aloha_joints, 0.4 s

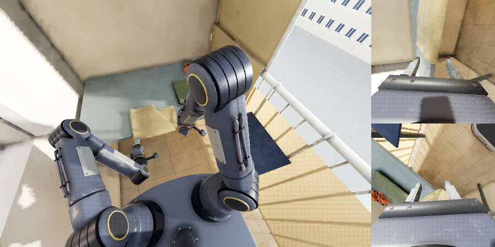R joints -46 41 -37 126 -53 16 25, 422 -168 896, 33 -20 -92, -59 72 -36, 60. L joints 12 79 9 129 1 -97 59, 459 132 810, 93 0 -37, -37 0 -93, 68. Torso joints 539. Base. Camera 41 -22 1541, 54 -17 -83, -31 -95 0
[0.213, 1.374, 0.165, 2.249, 0.019, -1.692, 1.030, 0.62, -0.801, 0.712, -0.643, 2.193, -0.930, 0.275, 0.444, 0.54, 0.539, 0.000, 0.000, 0.000]

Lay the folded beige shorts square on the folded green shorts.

[0.213, 1.374, 0.167, 2.249, 0.021, -1.691, 1.029, 0.58, -1.095, 1.049, -0.843, 2.168, -1.043, 0.125, 0.649, 0.54, 0.539, 0.000, 0.000, 0.000]
